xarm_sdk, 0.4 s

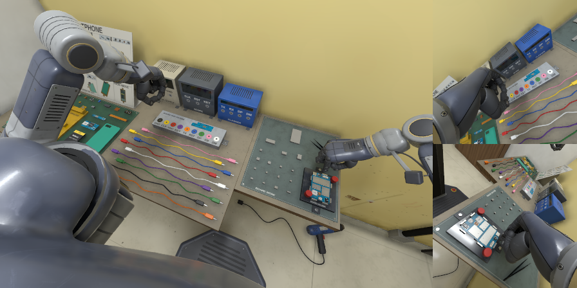R 463 -207 55, 0 1 -100, -16 99 1, 0, tips 21 44 80, 18 46 124, 6 44 74, -10 40 66, -22 39 60. L 389 328 224, 0 0 -100, -100 2 0, 0, tips 16 -42 103, 20 -51 105, 6 -44 66, -10 -42 59, -22 -40 53. Base. Camera 99 27 567, 52 21 -83, 37 -93 0
right.set_servo_cartesian([462.6, -207.3, 54.9, 179.7, -0.1, -170.6])
right.set_gripper_position(0)
right.move_thumb(21.3, 44.0, 80.2)
right.move_index(17.5, 45.8, 123.8)
right.move_middle(6.0, 43.8, 74.4)
right.move_ring(-10.1, 40.3, 66.4)
right.move_little(-22.1, 38.8, 59.7)
left.set_servo_cartesian([388.8, 327.9, 223.8, 180.0, 0.2, -91.0])
left.set_gripper_position(0)
left.move_thumb(16.3, -41.8, 103.3)
left.move_index(20.3, -51.2, 105.4)
left.move_middle(6.3, -44.3, 66.1)
left.move_ring(-10.0, -42.1, 58.7)
left.move_little(-21.6, -40.4, 53.2)
base.move(0.0, 0.0, 0.0)

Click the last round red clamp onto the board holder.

right.set_servo_cartesian([462.7, -207.3, 54.5, 179.7, -0.1, -170.6])
right.move_thumb(21.5, 44.1, 79.9)
right.move_index(17.0, 47.0, 124.4)
right.move_middle(6.0, 43.8, 74.3)
right.move_ring(-10.2, 40.3, 66.3)
right.move_little(-21.7, 38.6, 60.4)
left.set_servo_cartesian([388.0, 215.5, 199.6, 179.9, 2.1, -96.7])
left.move_thumb(18.7, -46.9, 100.8)
left.move_index(21.4, -47.1, 103.0)
left.move_middle(6.3, -45.3, 60.6)
left.move_ring(-9.9, -43.8, 54.6)
left.move_little(-21.9, -42.2, 49.5)
base.move(-0.1, 0.0, 0.0)
